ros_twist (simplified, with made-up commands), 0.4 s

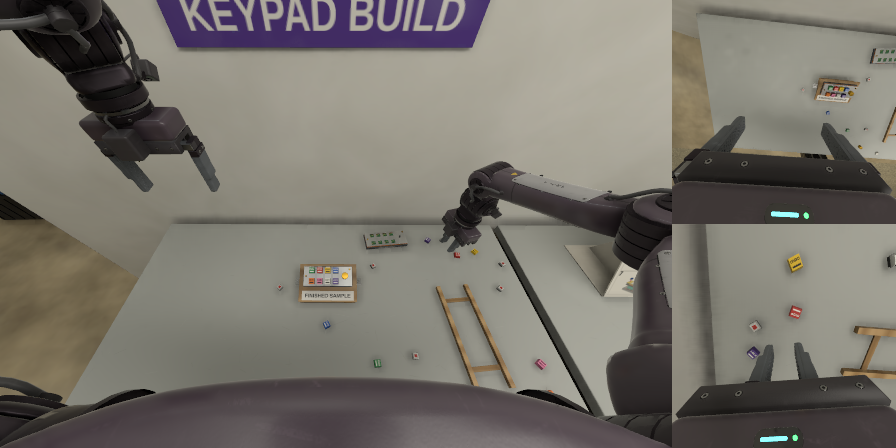R 549 -379 59, 0 1 -100, -97 -25 0, 29. L 431 275 431, 0 0 -100, 0 -100 0, 110. Base. Head 0 51. Camera 132 -1 694, 62 0 -78, 0 -100 0

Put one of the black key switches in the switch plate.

right_twist: {linear: {x: -0.053, y: -0.224, z: -0.001}, angular: {x: -0.01, y: 0.00, z: 0.14}}
right_gripper: {position: 0.029}
left_twist: {linear: {x: 0.000, y: -0.002, z: 0.000}, angular: {x: 0.01, y: 0.00, z: 0.00}}
left_gripper: {position: 0.110}
cmd_vel: {linear: {x: 0.000, y: 0.000}, angular: {z: 0.000}}
head: {pan: 0.00, tilt: 0.00}
